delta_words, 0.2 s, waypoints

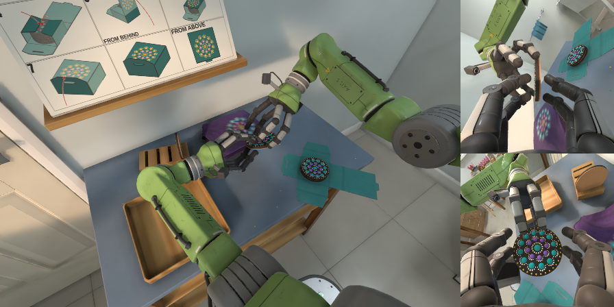R 72 423 415, -59 63 -50, -27 43 86, 80, tips 18 -48 147, 18 48 146, -18 50 146, -18 -51 146. L 43 439 387, 86 8 51, 15 90 -40, 20, tips 18 18 146, 18 -18 146, -18 -18 147, -18 18 146. Base. Camera 1399, -2 77 63, 100 2 0

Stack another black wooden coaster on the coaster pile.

R right 13 down 3 away 6 tipaway 1 open 1t500500500i500500500m500493500r500507500 L left 21 up 1 near 9 tipnear 2 ccw 1t500500500m500500500r500500500 B500500500
